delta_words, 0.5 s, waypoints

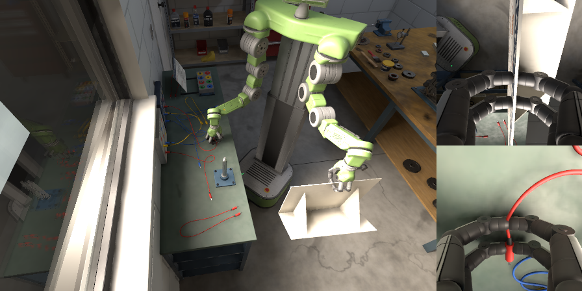R -31 1243 1038, 0 100 0, -88 0 -48, 0, tips 19 -5 128, 18 4 128, -18 10 128, -18 -11 128. L 532 964 546, 0 100 -1, 10 -1 -100, 0, tips 18 13 129, 18 -2 128, -18 -2 129, -18 13 130. Base. Camera 1250, -1 78 63, 100 1 0

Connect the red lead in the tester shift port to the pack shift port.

R left 37 up 74 near 26 tipaway 1 ccw 12t500518487i500472475m500471477r500529477 L up 1 tipaway 0t500490493i500516486m500517485r500482489
